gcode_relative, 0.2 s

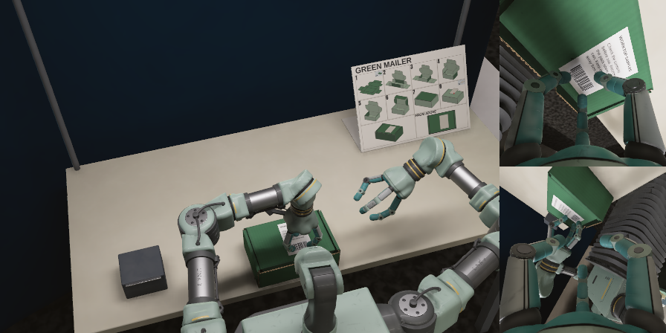R 446 -301 198, -5 80 -60, -98 -14 -11, 60, tips 0 -38 147, 33 19 147, -33 19 146. L 458 -114 106, 7 0 -100, 100 -2 7, 41, tips 0 28 147, 24 -15 148, -25 -15 148. Base. Camera -491 229 1409, 69 -16 -70, -26 -96 -4

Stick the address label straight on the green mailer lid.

T1 G91 G1 X-0.6 Y0.3 Z0.4 A0.0 B0.0 C0.0 S60.4
T2 G91 G1 X-0.4 Y0.1 Z0.2 A0.0 B0.0 C0.0 S40.8
T2 M100 (middle) -0.1 1.2 -1.1
